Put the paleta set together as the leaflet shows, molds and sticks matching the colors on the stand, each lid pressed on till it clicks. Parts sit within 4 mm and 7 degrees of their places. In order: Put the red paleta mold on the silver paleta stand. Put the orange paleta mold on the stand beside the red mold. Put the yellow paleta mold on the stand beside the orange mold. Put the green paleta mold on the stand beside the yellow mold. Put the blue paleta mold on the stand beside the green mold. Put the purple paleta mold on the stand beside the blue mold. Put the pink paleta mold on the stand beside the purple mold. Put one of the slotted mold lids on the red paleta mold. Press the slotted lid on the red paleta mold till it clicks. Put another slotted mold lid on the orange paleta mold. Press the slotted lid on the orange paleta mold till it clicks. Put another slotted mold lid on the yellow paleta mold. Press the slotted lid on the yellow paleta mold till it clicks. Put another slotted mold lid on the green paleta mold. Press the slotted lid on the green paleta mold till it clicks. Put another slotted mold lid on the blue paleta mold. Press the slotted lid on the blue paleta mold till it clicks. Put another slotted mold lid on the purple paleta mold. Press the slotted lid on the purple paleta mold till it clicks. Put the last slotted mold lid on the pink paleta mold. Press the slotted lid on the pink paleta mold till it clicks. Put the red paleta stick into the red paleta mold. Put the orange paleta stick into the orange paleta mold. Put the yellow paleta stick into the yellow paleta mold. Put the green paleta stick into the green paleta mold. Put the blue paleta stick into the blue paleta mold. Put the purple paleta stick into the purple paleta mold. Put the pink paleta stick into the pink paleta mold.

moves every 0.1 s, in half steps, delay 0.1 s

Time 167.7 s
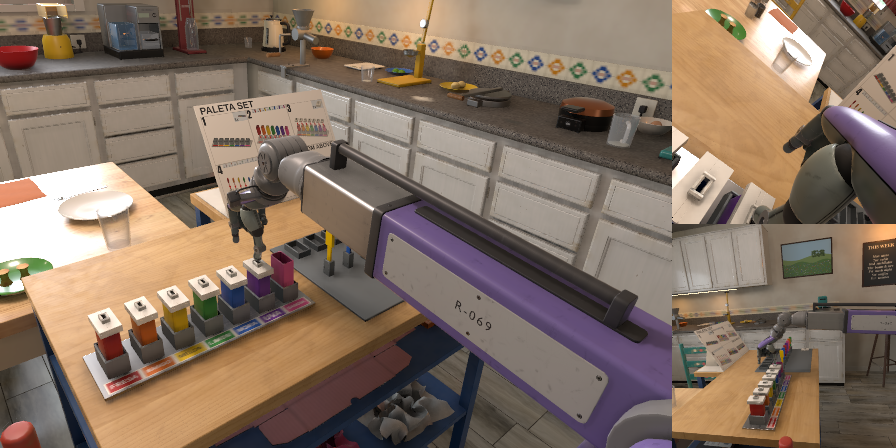C529 R462619451501600499436501577040t516506623i515588622m506536586r492532579l482532570e499570413

R585444516t499500499
R605472522
R616494524
R619506525
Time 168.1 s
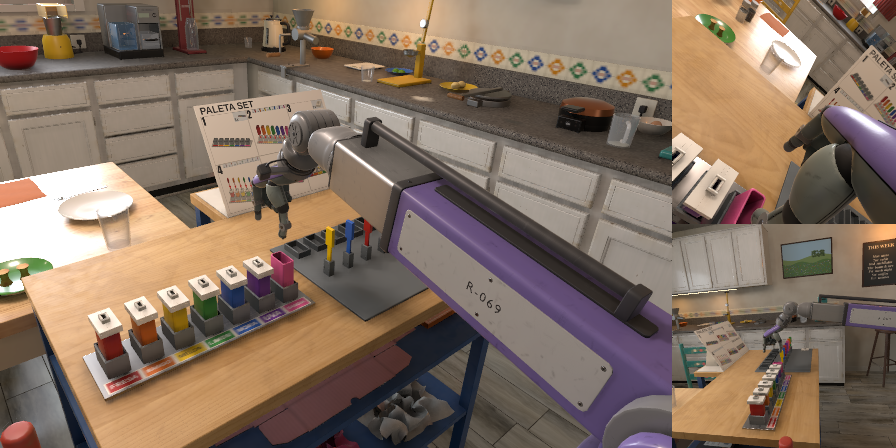C529 R475610454500600500436500577042t516506622i515589622m506536587r492532579l482532570e510564414

R617514526
R617518529
R615520530
R613520531
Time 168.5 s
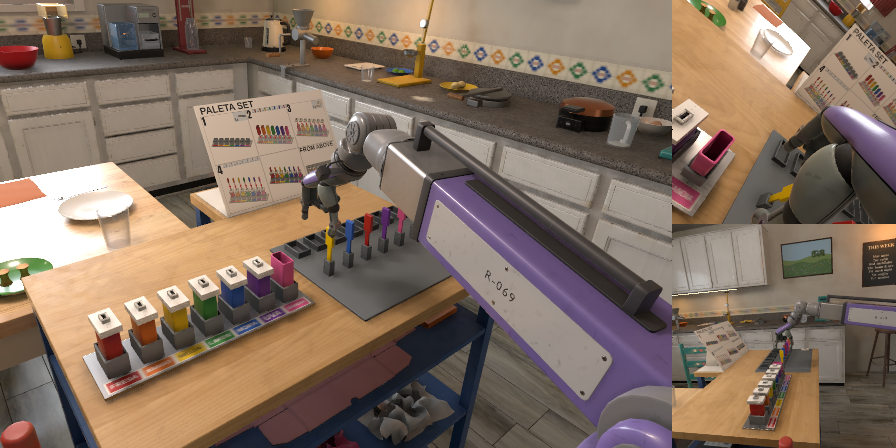C529 R500613460499600500436500577042t515506622i515589622m506536587r492532579l482532570e534567419

R614520535
R614520540
R612520544
R609520546
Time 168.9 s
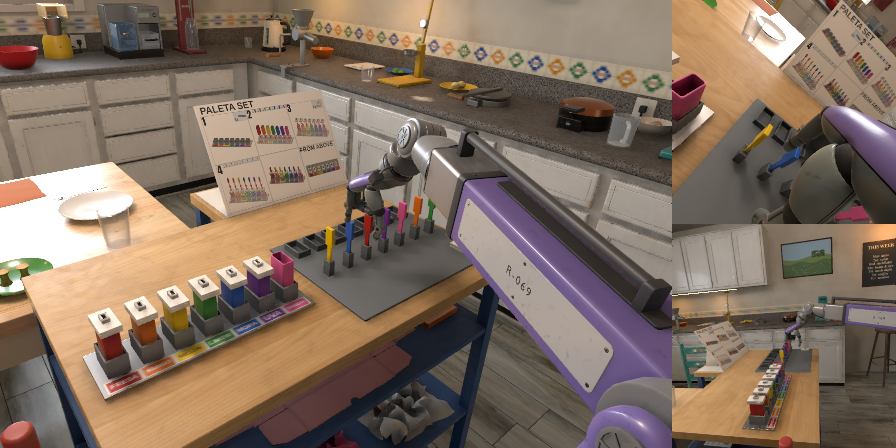C529 R522617467499600500436500577042t515506622i515589622m506536587r492532579l482532570e551571425

R607520550
R606522553
R605522555
R603520559
